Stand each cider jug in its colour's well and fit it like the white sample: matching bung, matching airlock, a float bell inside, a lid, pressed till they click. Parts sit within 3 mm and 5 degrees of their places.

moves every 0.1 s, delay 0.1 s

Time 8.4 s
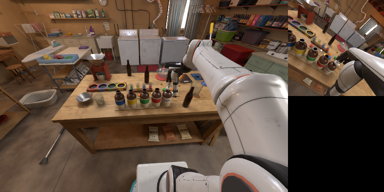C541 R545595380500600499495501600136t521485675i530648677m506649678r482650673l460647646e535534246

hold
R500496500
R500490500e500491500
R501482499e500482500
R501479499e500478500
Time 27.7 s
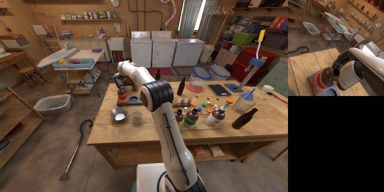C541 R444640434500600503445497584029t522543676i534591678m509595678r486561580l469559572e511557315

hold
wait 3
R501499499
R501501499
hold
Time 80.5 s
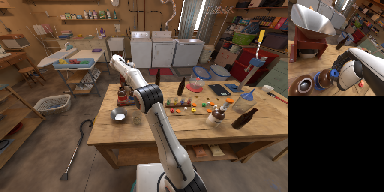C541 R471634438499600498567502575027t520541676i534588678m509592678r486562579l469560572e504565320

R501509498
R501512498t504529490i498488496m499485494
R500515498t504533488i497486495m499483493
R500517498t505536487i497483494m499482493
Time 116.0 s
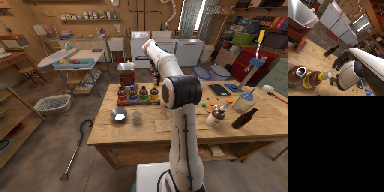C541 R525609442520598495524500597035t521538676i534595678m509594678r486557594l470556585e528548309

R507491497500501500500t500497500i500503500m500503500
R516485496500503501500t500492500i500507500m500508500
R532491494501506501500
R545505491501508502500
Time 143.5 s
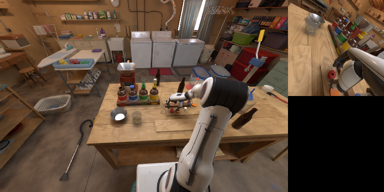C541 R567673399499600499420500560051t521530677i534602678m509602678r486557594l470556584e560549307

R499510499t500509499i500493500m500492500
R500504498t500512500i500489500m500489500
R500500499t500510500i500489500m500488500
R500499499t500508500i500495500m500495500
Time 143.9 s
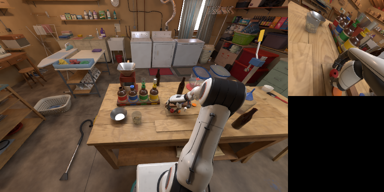C541 R567676399500600500420500560031t521540677i534592678m509593678r486557594l470556584e560550308

Rt500496500i500496500m500501499
Rt501514496i499495498m500492496r500500498l500500499
Rt503529490i498488496m499485494r500500496l501500496
Rt503533489i498487496m499484494r500500496
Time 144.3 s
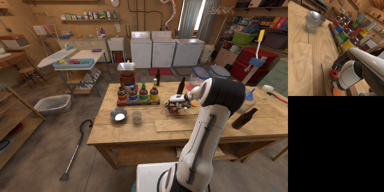C541 R567676399500600500420500560028t522541676i534589677m509592677r486557592l470556583e560550308

R499497499t502528491i498488496m500486495r500500496l501501496
R496487499500501500500t502527492m500486495r500500496l501501496
R491476498500502500500r500500496
R477470498500503499500t503529490m499485494r500501496l500501497
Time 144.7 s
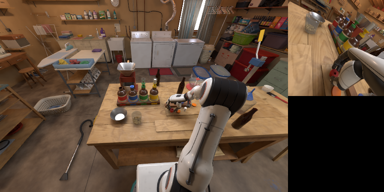C541 R565671398499600500421500561027t521542676i534589677m509592678r486557586l470557578e558548305

R462470498500504499500i498487496r499501496l500501497
R452473498500505500500t504533489i497485496m500483494r499501496l500501497
R448477498500505501500t504536487i497483495m500481493l500501497
R447479499500505501500t504538486i497482494m499480492r500502498l500501498
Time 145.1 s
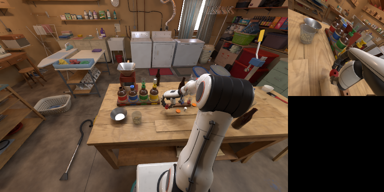C541 R546660398500600499426501567027t521542676i534590678m509592678r486558582l469558574e548541296

R448479501500505500500
R449479504501505501500r500502499l500501499
R448479505501505501500
R449478507500505501500r499502499
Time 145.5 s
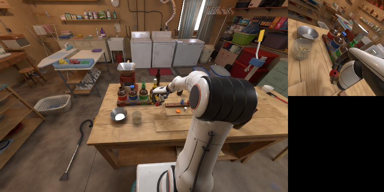C541 R523652400501600499431501573027t521542676i534589678m508592678r486560580l469560572e540538289

R449478509500505501500
R450478511501505501500
R450479512501505501500t504537486m500481492
R451478514501505501500
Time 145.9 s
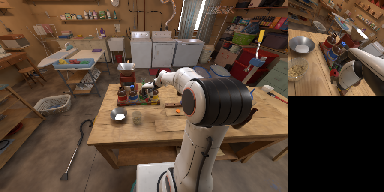C541 R504644404501600499436501577027t521542676i534589678m508592678r485561580l469560572e536537288

R452479515501505501500
R452478517501505501500
R453478519501505501500
R454478521501506501500
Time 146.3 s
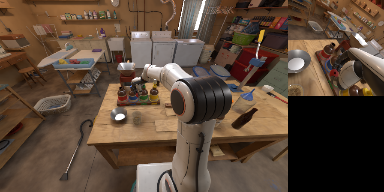C541 R480634413500600499444501583027t521542676i534589678m508592678r485561580l469560572e529539293

R455479522501506501500t504536487
R456479524501505501500
R456479526501505500500
R458480527501505500500
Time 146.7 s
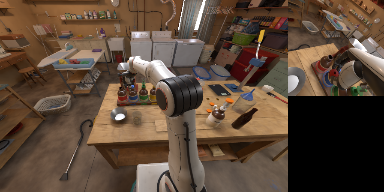C541 R460625424501600499451501587027t521542676i534589678m508592678r485561580l469560572e520546303

R459482527501505501500
R467494522501504501500
R475505517502503501500
R487511509
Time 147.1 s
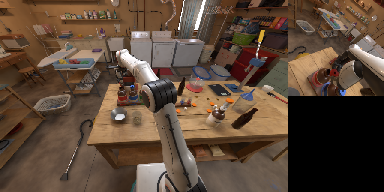C541 R445623434501600499456501590027t521542676i534589678m508592678r485561580l469560572e511556314

R497511503
R502508500t504535487i497483494m500482492
R502504499t503529490i497486495m500485494r500501499
Rt502524492i497489496m500487495
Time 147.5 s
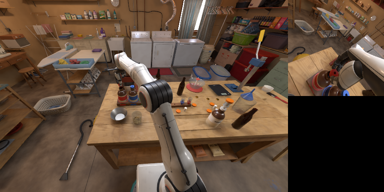C541 R444626435500600500457500590027t521542676i534589678m509592678r485561580l469560572e510557315

Rt502525492i498488496
R502499499t502526492m500486495
hold
hold
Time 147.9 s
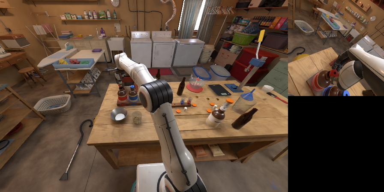C541 R444627435500600500457500590027t521542676i534589677m509592678r486561579l469560572e510557314

hold
hold
R503498498
hold
hold
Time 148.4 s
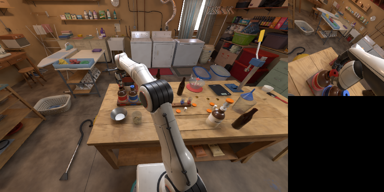C541 R444626435500600500457500590027t521542676i534589677m509592678r486561579l469560572e511556314

R501499499
hold
Rt503527491i497488496
hold
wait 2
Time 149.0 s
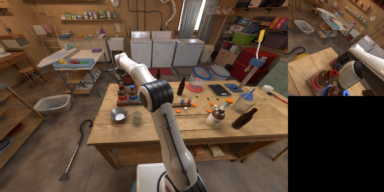C541 R444627435500600500456500590028t521542676i533589677m509592678r486561579l469560572e511556314

R499501500502500498500
R497503501503500497500
R498505500t503529491i498486496m499484494
R500505499501500499500t503527492i498487496m499485494
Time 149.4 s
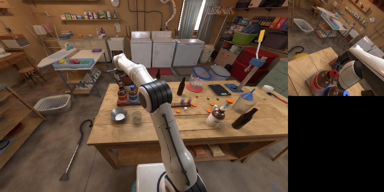C541 R443628435503600503456499590027t521542676i534589677m509592678r486561579l469560572e510557314

R502506499
R501508499
R501510499
R501510499
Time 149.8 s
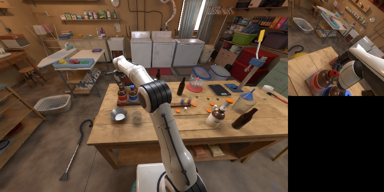C541 R443632435503600503456499590027t521542676i534589678m509592678r486561579l469560572e509557314

R501509498
R502509498
R502509498
R502512498t504530490i498485495m499484493
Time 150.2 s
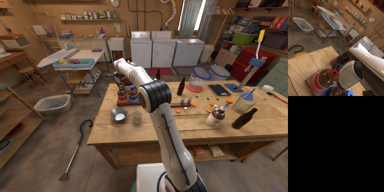C541 R443635436503600504456498590027t521542676i534589677m509592678r486561579l469560572e509557315

R502514497t504534488i497484495m499482493
R502516497t505538486i497482494m499481492
Rt504538485i497483494
hold
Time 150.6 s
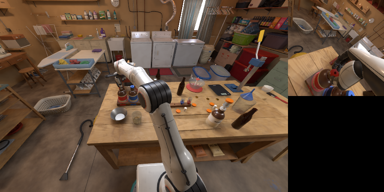C541 R443635436502600504456497590026t521543676i534589677m508591677r486561579l469560572e509557315

hold
R502507498t502520495i499491498m500490497
R501500499t500500501i500500501m500499500
R501498499t500499500i500501500m500501500
R502497498t500499500i500501500m500501500
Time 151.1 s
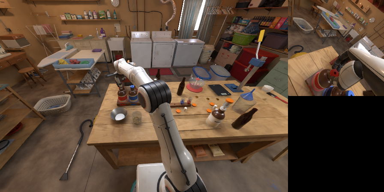C541 R443635436503600503456498590030t521540677i534590678m507593678r486561579l469560572e509557315

R502495498t500499499i500502499m500502499
R502492498t500498500i500502500m500502500
R503481498t500492500i499509500m500508500r500498505l501498504
R507470496500501500500t500496500i499505500m501504500r500498506l501498505
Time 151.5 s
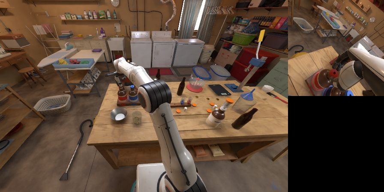C541 R444631435503600503456499590038t521537676i534595678m507597678r486561580l469559573e510557314

R517467491500502500500t500495500i500506500m501505500r500495506l501496505
R528473484500502501500r500496505l501498506
R540484479500502501500r500498505l501499506
R548493476499502500500t501498500i500501500l501500505
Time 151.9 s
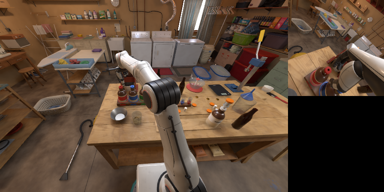C541 R455620430502600504459497591048t521532676i534601678m508602678r486556589l470556581e517548305

R550500475499502500500r500500503
R551502476499502500500r500500503l500500502
R553502477499502499500r500501502
R554502478498503499500r500501502
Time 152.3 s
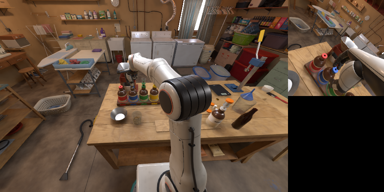C541 R476621420502600504462497592049t522531676i534601678m508602678r486556593l470556584e527539292

R554503480
R555503482499502499500
R555502483499503500500
R555502485
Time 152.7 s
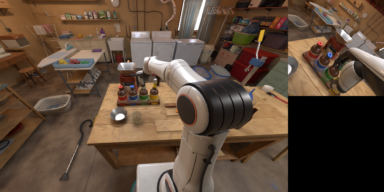C541 R499622412501600503466498594049t522531676i534601678m508602678r486557594l470556585e534535281

R556503487498502499500
R556503489498503499500
R557502492
R557502494499502499500
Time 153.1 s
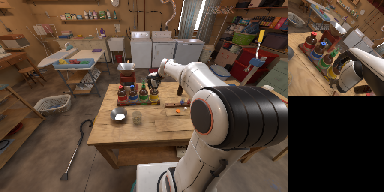C541 R523623407501600502469499595049t522531676i534601678m508602678r486557594l470556585e538534275

R558502496499503499500
R557503497
R558503500499502500500
R558503502500503500500
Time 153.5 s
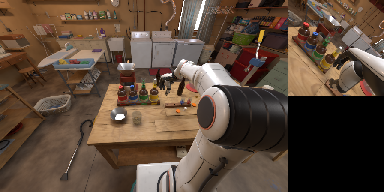C541 R548625406500600501472499596049t522531676i534601678m508602678r486557594l470556585e541535277

R557502505500503499500
R556502506499502499500
R555502508499502499500
R557503510500503499500
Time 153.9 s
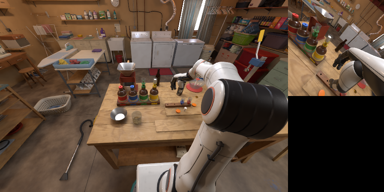C541 R572626409500600500475500597049t522531676i534601678m508602678r486557594l470556585e547537285

R556502513500503499500
R554503514500503500500
R552507514
R549513514500502499500
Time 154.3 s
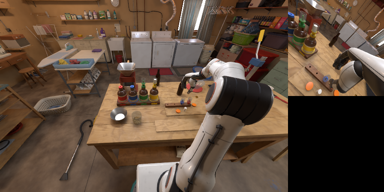C541 R596628415499600500478500598049t522531676i534601678m508602678r486557594l470556585e558543296

R542521512500503499500
R533529509501503499500
R521535506
R511535503501502499500
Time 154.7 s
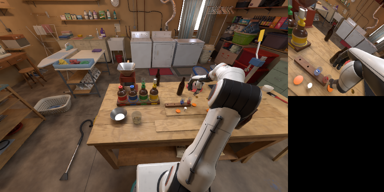C541 R610638419499600499481501598049t522531676i534601678m508602678r486557594l470556585e565549303

R504527501
R501516499
R499508499
R499504499
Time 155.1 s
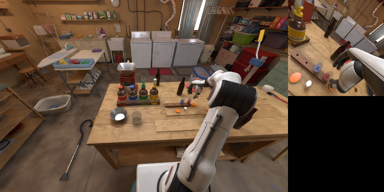C541 R612649420500600499483501599049t522531676i534601678m508602678r486557594l470556585e568553307

hold
hold
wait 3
R498499499
R497499499
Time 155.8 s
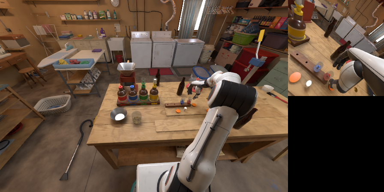C541 R612650420500600500483500599049t522531676i534601678m508602678r486557594l470556585e568553307

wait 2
R499499499
hold
R499502499
R499509498
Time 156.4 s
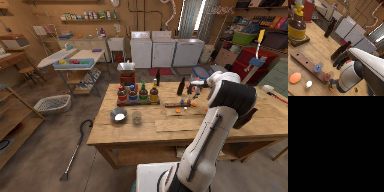C541 R612650420500600500483500599049t522531676i534601678m508602678r486557594l470556585e568553307

R498516498
R499519498
R499518499
R500513499
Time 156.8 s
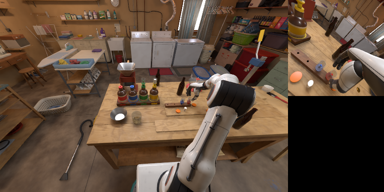C541 R611657420500600499483500599049t522531676i534601678m508602678r486557594l470556585e569554308

R499508499t500503501i500497501m501496500
R500504499t500509501i500491501m501490500
R499502499t500511500i500488500m500488500
R499501498t500512500i500488500m500488500
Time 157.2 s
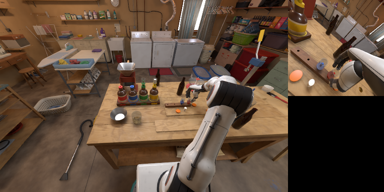C541 R611661420500600500483500599037t522537677i534595679m509595678r486557594l470556585e569555309

Rt500501500m500499500
Rt500504498i499498499m500497498
R500500499t501521493i498492496m499491495r500501497l501500497
Rt503535488i497486494m499484493r500500496
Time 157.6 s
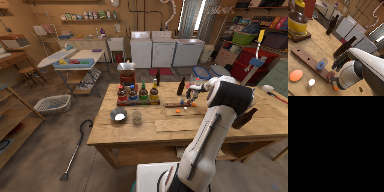C541 R611661420500600500483500599029t522539677i534589678m509591678r486557594l470556584e569555309

Rt502529491i498487496m499486495r500500496l501501496
R499494499t502527492r500500496l501501496
R499482499r500500496
R498468499r500501496l500501497
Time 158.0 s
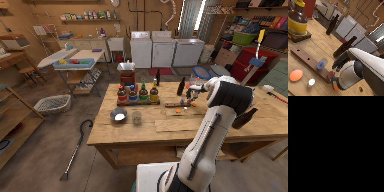C541 R611660420500600500483500599027t522542676i534589678m508591678r486557588l470557579e569554308

R495455498t502531490i498485495m500485494r500501496l500501497
R490451498t502533488i498484494m500484493r500501496l500501497
R483451499t503536487i497482494m499482492r500501496l500501497
R476456499t503538486m499481492l500501497
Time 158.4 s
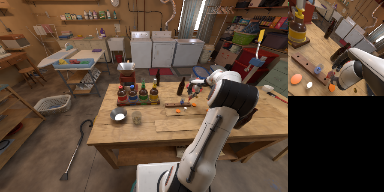C541 R609641420500600500483500599026t522542676i534588678m509591678r486558583l470558575e564549303

R468461498i497482494r499502498
R461467497r499502498l500501498
R454473497
R449478498
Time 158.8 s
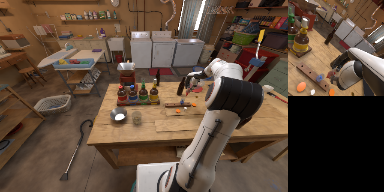C541 R594626420500600500483500599026t522542676i534588678m508590678r486560580l469559572e555543296

R446483498500499501500
R445486497
R446488498
R445488499
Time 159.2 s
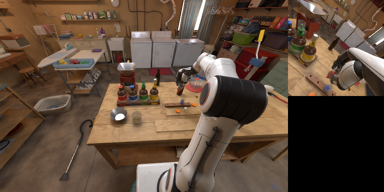C541 R571619419500600500483500598026t522542676i534588678m508590678r486560580l469560572e547538290

R446489500
R446489500
R446488502
R445488502
